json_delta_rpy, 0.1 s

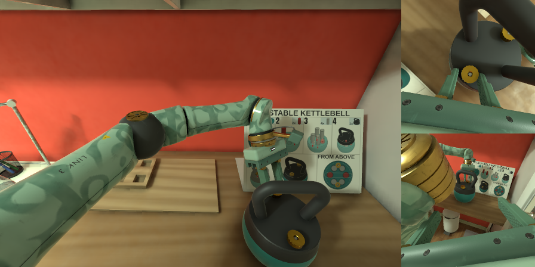R 106 -347 282, 80 57 -19, 59 -72 35, 110. L 556 -32 143, -31 -40 -86, -80 60 1, 37. Base. Head 22 31. Camera 188 33 503, 79 32 -52, 37 -93 0

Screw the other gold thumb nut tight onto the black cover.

{"left": {"position": {"x": -6.0, "y": 2.3, "z": 0.4}, "grip": 0.33}}
